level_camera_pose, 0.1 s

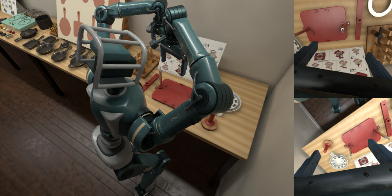R 73 473 564, 0 100 0, -60 0 80, 110. L 32 540 821, 0 100 0, -60 0 80, 110. Base. Camera 896, -6 77 64, 100 8 0
R518618391500600500440500580110 L508635455500600500440500580110 B500500500

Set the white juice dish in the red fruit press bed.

L507634456
